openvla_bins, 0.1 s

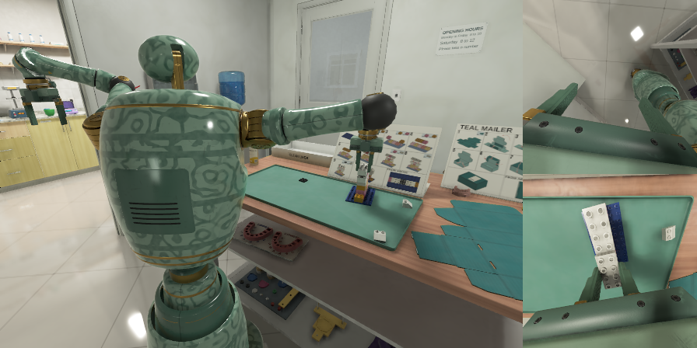R 395 -22 954, 3 94 35, 88 15 -46, 30. L -811 -199 939, 2 94 34, 100 0 -7, 110. Base. Camera 453, -2 -94 -34

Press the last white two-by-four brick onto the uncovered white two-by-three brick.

128 130 128 128 128 128 0 128 128 128 128 128 128 255 128 128 128
